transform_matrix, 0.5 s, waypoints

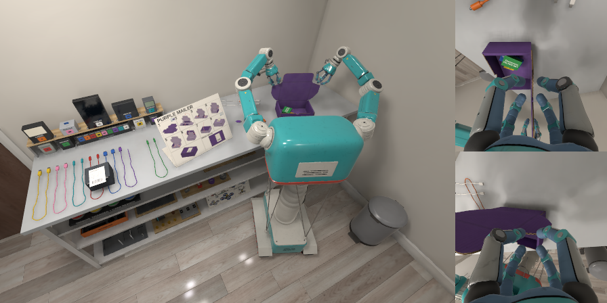R 583 -226 228, 4 41 -91, -71 -63 -31, 29, tips 0 -22 123, 21 0 123, 0 21 123, -22 0 123. L 586 81 227, 1 -42 -91, 72 63 -28, 30, tips 0 22 123, 22 0 123, 0 -21 123, -21 0 123. Base. Camera -757 461 973, 68 -2 -73, -4 -100 0
right matrix: 0.703 -0.710 0.036 0.583 -0.657 -0.630 0.414 -0.226 -0.272 -0.314 -0.910 0.228; gripper: 0.029; thumb: 0.000 -0.022 0.123; index: 0.021 0.000 0.123; middle: 0.000 0.021 0.123; ring: -0.022 0.000 0.123
left matrix: -0.694 0.720 0.010 0.586 0.651 0.633 -0.419 0.081 -0.308 -0.284 -0.908 0.227; gripper: 0.030; thumb: 0.000 0.022 0.123; index: 0.022 0.000 0.123; middle: 0.000 -0.021 0.123; ring: -0.021 0.000 0.123
base: 0.000 0.000 0.000

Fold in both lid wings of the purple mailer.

right matrix: 0.659 -0.753 0.005 0.587 -0.687 -0.599 0.412 -0.215 -0.307 -0.275 -0.911 0.194; gripper: 0.030; index: 0.022 0.000 0.123; middle: 0.000 0.022 0.123
left matrix: -0.753 0.658 -0.012 0.590 0.601 0.681 -0.419 0.074 -0.267 -0.322 -0.908 0.193; middle: 0.000 -0.022 0.123; ring: -0.022 0.000 0.123
